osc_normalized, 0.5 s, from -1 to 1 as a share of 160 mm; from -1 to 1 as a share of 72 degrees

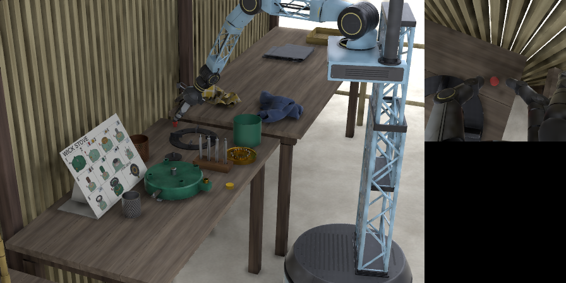R 897 -300 64, 60 6 -80, 9 -100 -1, 44, tips 0 -35 176, 30 125 157, 0 33 178, -30 125 157. Base. Camera 246 2767 1420, 14 -89 -43, -99 -15 0

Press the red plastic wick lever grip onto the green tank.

[-0.039, -0.007, 0.004, -0.001, -0.022, 0.053, 0.42, 0.000, 0.000, 0.000, 0.000, 0.000, 0.000, 0.000, 0.000, 0.000, 0.000, 0.000, 0.000, 0.000, 0.000, 0.000]
